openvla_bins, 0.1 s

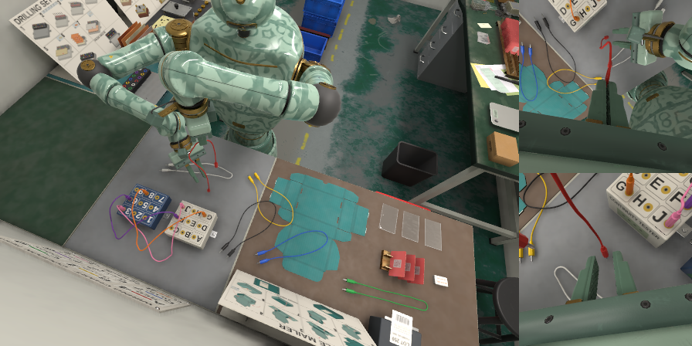R -213 13 852, 31 81 50, -81 51 -31, 21. L -150 -88 624, -6 45 89, -33 -85 41, 2. Base. Camera 875, 6 -45 -89

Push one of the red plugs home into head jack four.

128 128 128 128 128 128 49 127 127 128 128 128 128 1 128 128 128
